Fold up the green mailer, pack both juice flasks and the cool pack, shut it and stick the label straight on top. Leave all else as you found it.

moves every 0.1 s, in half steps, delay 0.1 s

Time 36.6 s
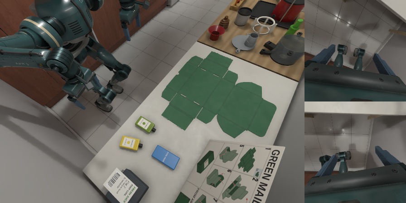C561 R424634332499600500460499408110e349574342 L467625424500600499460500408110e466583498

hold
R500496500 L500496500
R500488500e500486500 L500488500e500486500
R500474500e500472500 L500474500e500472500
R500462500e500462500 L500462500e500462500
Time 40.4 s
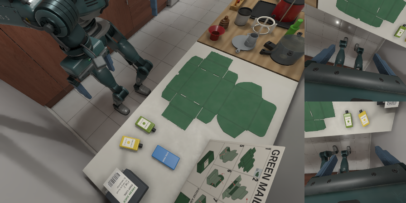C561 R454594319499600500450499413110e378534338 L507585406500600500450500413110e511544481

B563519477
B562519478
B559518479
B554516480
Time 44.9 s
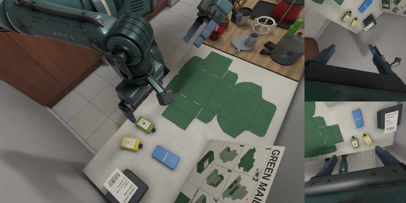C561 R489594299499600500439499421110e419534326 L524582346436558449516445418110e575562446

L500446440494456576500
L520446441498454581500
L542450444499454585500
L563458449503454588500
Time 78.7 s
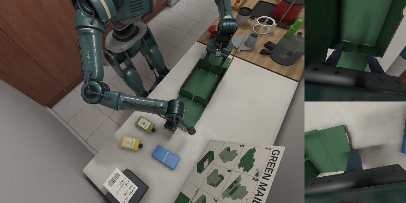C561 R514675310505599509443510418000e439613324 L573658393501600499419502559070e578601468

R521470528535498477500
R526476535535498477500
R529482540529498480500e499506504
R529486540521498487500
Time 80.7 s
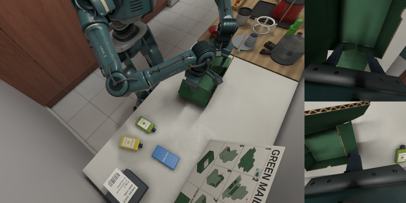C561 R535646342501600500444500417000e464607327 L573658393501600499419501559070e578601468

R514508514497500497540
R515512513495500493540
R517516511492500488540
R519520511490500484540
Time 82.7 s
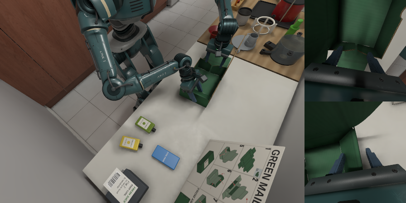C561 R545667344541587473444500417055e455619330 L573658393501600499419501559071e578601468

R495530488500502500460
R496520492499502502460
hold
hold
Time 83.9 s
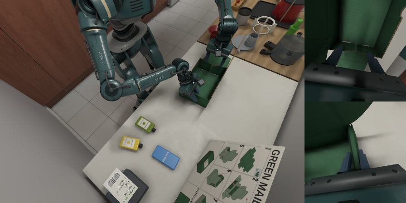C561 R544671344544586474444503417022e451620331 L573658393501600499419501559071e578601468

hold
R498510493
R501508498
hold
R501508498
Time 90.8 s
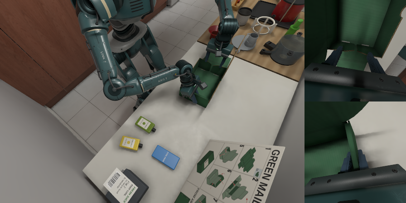C561 R544675343535591477443501418016e454621332 L573658393500600500419500559071e578601468

R497512495510500519493
R497512495508500515494
R497512497505500509495
R497510497502500504495
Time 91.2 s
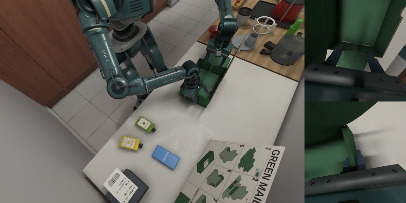C561 R544675342524596483444500417009e459619332 L573658393500600499419500559072e578601468

R500508497503500503495
R498508496503500503495
hold
R497508497
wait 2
R498506499495500491506
R500506500487500479500e473506495
R499512502483500473500
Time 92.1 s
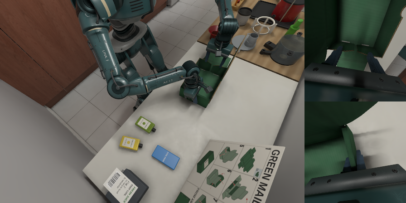C561 R544675342526595482444499417009e458619332 L573658393500600500419500559072e578600468

R497518503484500476506
R496526505490500484500
R493536505
R492540506
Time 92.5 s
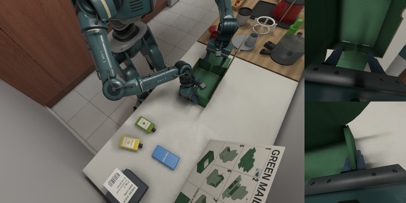C561 R545675342539588472443500418010e454620332 L573658393500600499419500559071e578600468

R492542506
hold
hold
hold
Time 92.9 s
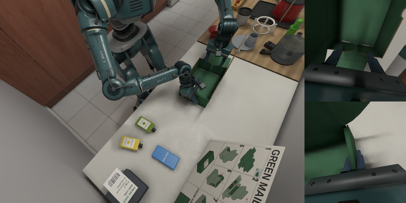C561 R545675341540587472443500418010e453621332 L573658393500600499419500559071e578600468

hold
R492542506498498496490 L502496501502488501460
L503480505502474501460e506486505
L511476512500468500460
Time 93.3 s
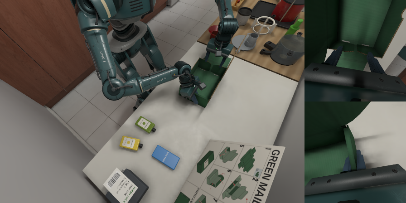C561 R545675342540587472443500418009e453621332 L573658393500600500417500556070e578600468

L519486524500466500460
L526498535502464501460
L529504540502464501460
L531506541500464500467
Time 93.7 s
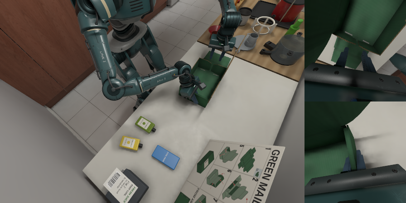C561 R545675342540587472443500418009e453621332 L576654399500600500406500533034e580599473

L529506540500464500500
L529506540500464500500
R492540506 L529508540500464500500
R491526505 L529508540502464501500
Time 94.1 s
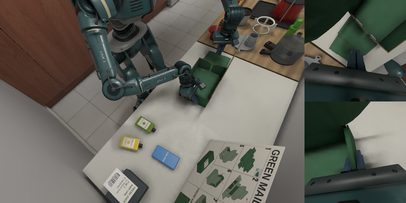C561 R545675342540587472443500418009e453621332 L582655408500600499400500506000e580599483

R491512505 L529506540503464500500
R492510501 L528506541501466498500
R494510501 L527506543500466500500
R496510499497500497500 L528506541500464500500
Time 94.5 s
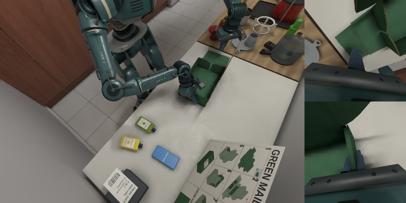C561 R544675342540587473443500418009e452621332 L589656417500600500402500478000e580599492

L528508541500464500500
L525512539500464500500
L522516533500464500500
L520524527501464498500
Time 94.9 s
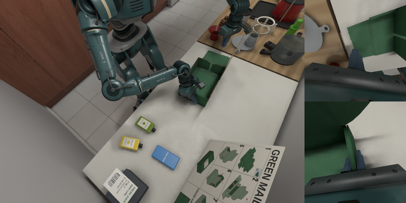C561 R544675342540587472443500418009e452621332 L594658426500600500412500453000e578598500

L515530520501466498500e495502512
L507538514500466500500e495506509
L505546507500464500500
L502552501500466500500
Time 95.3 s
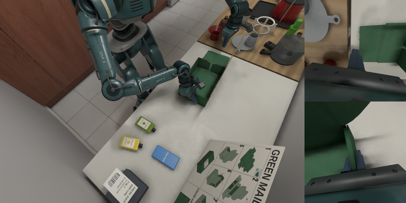C561 R544675342540587472443500418009e452621332 L598664431500600500428500431000e577599503

L500552500500470500500
L498546499500480500500
L500536500
L500520500
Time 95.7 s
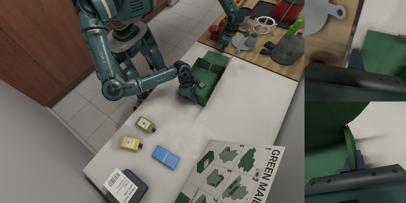C561 R544675342540587472443500418009e452621332 L598675431500600500445500416000e576604501

hold
hold
L489506494
L479504488500502500500
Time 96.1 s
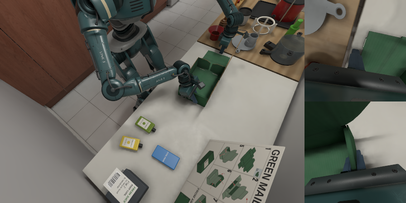C561 R544675342540587472443500418009e452621332 L598677431500600500446500416000e575605501

L476502482
L483502483
L489496485
L490492487497502503500
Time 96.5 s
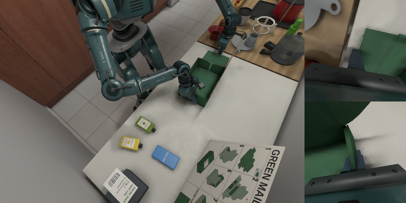C561 R543675342540588472443499417009e452621331 L595677430501600501445501416000e575605500

L492484488485502511500
L490476487472502518500
L488470483467502522500
L487468479465502523500
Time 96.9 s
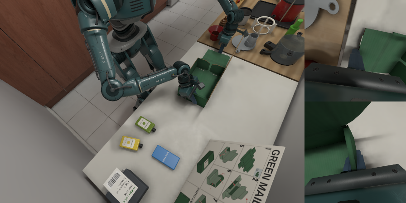C561 R543675342539588472444499417009e452621331 L595673429493599489446487417000e575604503

L480470471465500523500
L475474464465500523500
L472482459469502521500
L469488459477502515500e498506499
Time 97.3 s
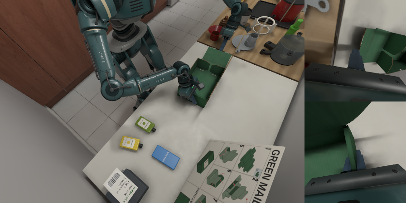C561 R543675341539588472443499418009e452620331 L593667426480593468449463422000e573603510

L474480460495502503500
L478462467511500493500
L477448465521500487500
L475440461528500482500
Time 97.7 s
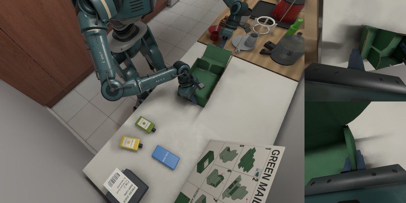C561 R543675342539588472444499417009e452621331 L587660417478591466450460424000e574603507

L468438448531502479500
L461442437532502477500
L453454428532500477500
L455470429531500479500
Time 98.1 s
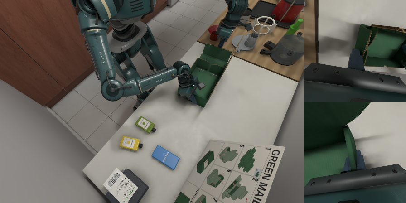C561 R543675342539588472444499417009e452621331 L579648406493599489445487418000e580600490

L470484454519500487500
hold
L500500500500500500500
hold
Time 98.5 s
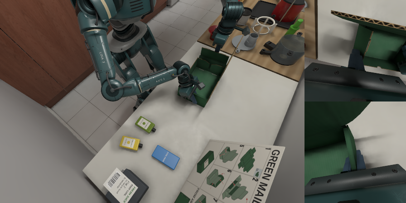C561 R543675342540588473444499417009e452621331 L574645398501600500445500416000e580598472

L500500497500502500540
L498502493500500500540
L493504486500500500540
L493506484497500497540
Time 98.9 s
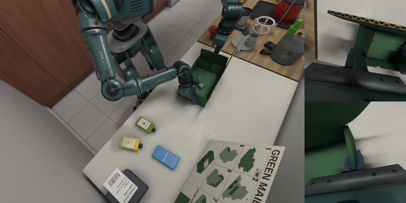C561 R543675342540588473444499417009e452621331 L573645397501600500445501417013e580598472

L494510482495500493540e499498492
L494514479492500488540
L495518478488500483537
L496524476485500480500
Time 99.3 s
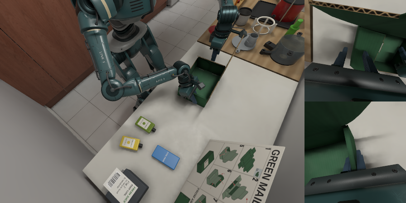C561 R543675342539588473444500417009e452621331 L572647393508600496445501417049e579598469

L501530477484500479500
L503538481485500477500
L504542485485500477500
L509546489485500477500
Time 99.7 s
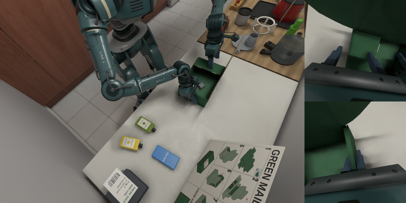C561 R543675342539588472443499418009e452621331 L572654389524596485445501417072e578602470

L511546493484500479500
L507530498490500487500
hold
hold
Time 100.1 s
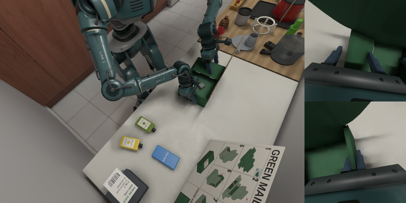C561 R543675342539588473444499417009e452621331 L573661388536590476445500417073e576607472

hold
hold
R500500503498500496540 L508520509502500501460
R500492503498500496540 L513540519505500504460
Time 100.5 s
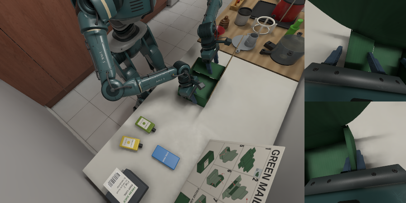C561 R543675342539588473444500417009e452621331 L573661388535590476444500417073e576607472

R500490500497500495540 L512548520506500508460
R498492499498500496536 L506548518510500513460e498504506
R486476507500500500500 L501540514511500515460
R473452514502502504500 L500532510510500513460
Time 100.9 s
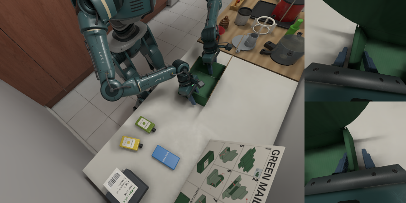C561 R543672343541587472444500417043e451620331 L575671392528594481445500417040e576609475

R463432519502502504500e488476480 L498520506506500508464
R462428521502500504500e489472478 L499514504
R468442517503500505500
R477458512 L499510502504500501500
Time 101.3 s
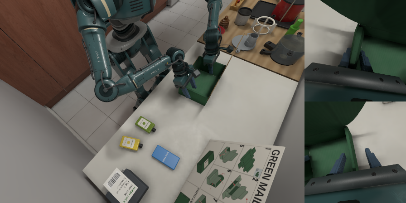C561 R535658347539588473443500418056e449616327 L575673392524596483445499417026e575609474

R489480507
L499508502
R500500500
hold
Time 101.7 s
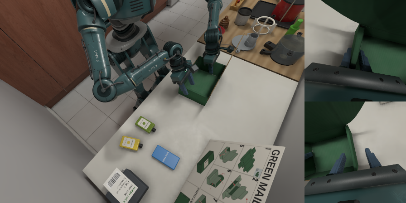C561 R533654348538589474443500418056e448614326 L575673393523596484445499416023e575609474

hold
hold
hold
hold
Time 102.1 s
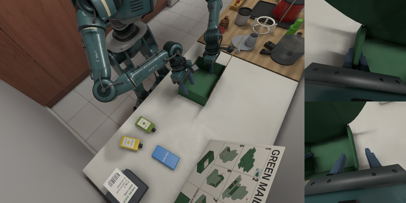C561 R533653348538589474443500418056e448614326 L576673393523596484445500416009e575609474

R501500498
hold
R500500500
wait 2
R503482500499490504500 L503504497493500489506
R507462501499478507500 L507504495485500477500
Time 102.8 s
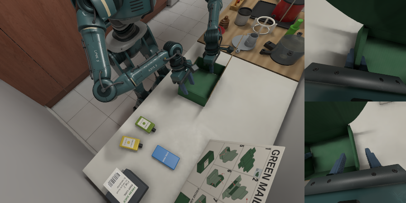C561 R533653348538589474443500418056e448614326 L576673393523596485445500417009e575609474

R512450502500472510500 L509508495480500471500
R512444502498468512500 L505516497483500473500
R513442503498466512500 L501524498488502483506
R513444503500466513500 L496536502
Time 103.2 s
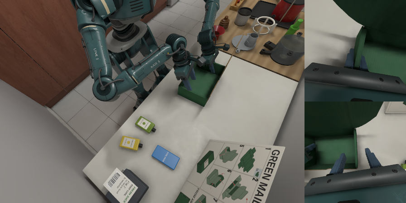C561 R535643349536591481461496408056e452608323 L578673391539588475445500416010e575611477

R513444503500466513500 L495540503
R513446503498466512500
R514446502498468512500 L496542505
R516446500498468512500
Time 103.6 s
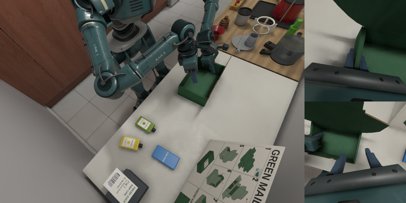C561 R537630350532594489487493401056e458600322 L578673391540588474445500416010e574611477

R514446502500466513500
R513446500500466513500e533454498
R514446502498466512500e531438497
R516446500498466512500e525436498
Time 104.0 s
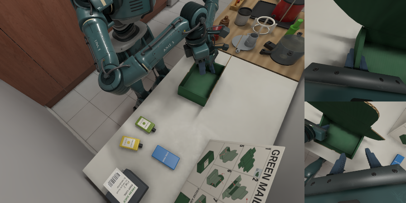C561 R540619350526596495510493401056e465592321 L578673391540588474445500416010e574612477

R517446501498466512500e529432503
R517448501497468513500e525432505
R523454501497468513500e532434511
R533464501500466513500e536442519
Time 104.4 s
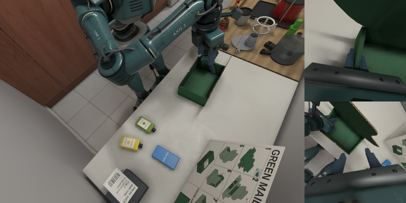C561 R543605351517599500539493408056e471577321 L578673391540588474445500416010e574611477

R544478500500466513500e541450526 Le495516503
R552486499498468512500e552462535
R558492502498466512500
R561500501498466512500
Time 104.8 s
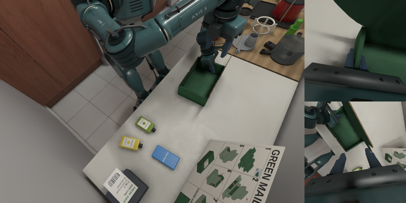C561 R551599352507600503561498421056e480566327 L578673391540588474445500416010e575611477

R564504501498468512500
R560512500500470510500
R543538499499478507500
R523564498499488502500
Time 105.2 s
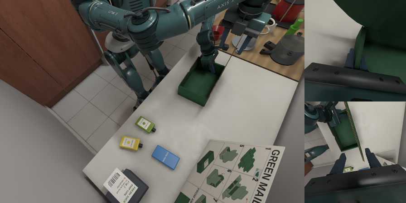C561 R564599352498600503579504439056e494563340 L578673391540588474445500416010e575611477

R510568498
R505554497500500500500
R504530498
R503510497
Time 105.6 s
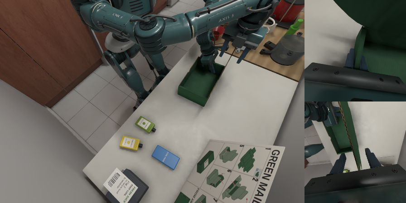C561 R566612353497600503582504443056e496570341 L578673391540588474445500416010e575611477

R503504497
hold
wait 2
R504504498
R507504498
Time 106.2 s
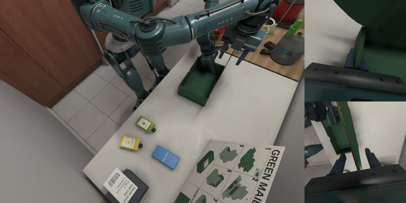C561 R566613352497600502582504443056e496570340 L578673391540588474445500416010e575611477

hold
hold
hold
R503502497500500500460
R503502497500500500460
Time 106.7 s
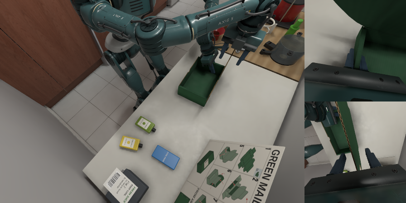C561 R567613353497600502582504443056e496570341 L578673391540588474445500416010e575611477

R504504498500500500460
R504504498500500500460
R504504498502500501461
hold
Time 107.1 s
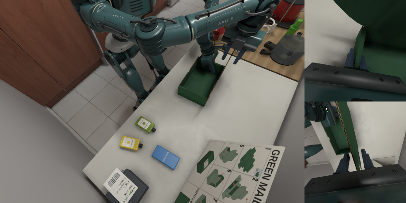C561 R567613352497600502582504443030e496570341 L578673391540588474445500417010e575611477

hold
hold
hold
hold
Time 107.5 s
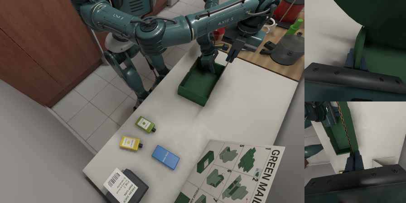C561 R567613352497600503582504443003e496570341 L578673391540588474445500417010e575611477

hold
hold
R502504501492498488500 L496526505497500495490
R499504504484498476500e462500461 L496514505
R496506505479498472500 L496510502
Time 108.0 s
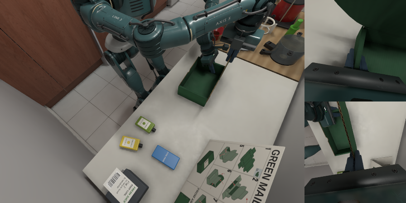C561 R567613352503600498582497444002e494571339 L578673391540588474445500417010e575611477

R497506503479498469500 L496510502
R499508502479498469500
R500508500479500469500
R500510500479500469500
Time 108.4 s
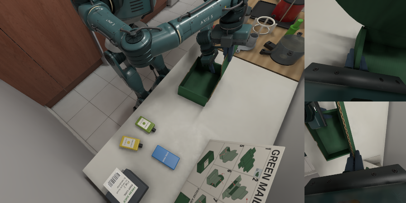C561 R566613353522596486580473446002e486571331 L578673391540588474446500416009e575611477

R500510500479500469500
R500512500479500469500
R500512500479500469500e480504486
R501514498480500471500
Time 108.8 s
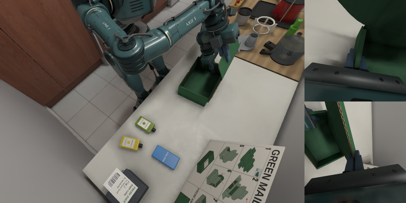C561 R565614354546583470569445453002e480573327 L578673392540588474446500416009e575611477

R501514498480500471500
R501516498479500469500
R503516500480500471500
R504516498480500473500
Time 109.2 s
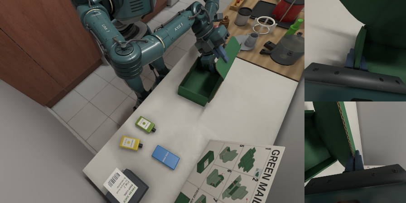C561 R565616354564564458553424464002e477576325 L578673392540588474446500416009e575611477

R504516498480500471500
R504516498480500471500
R504516498482500472500
R504516498482502472500
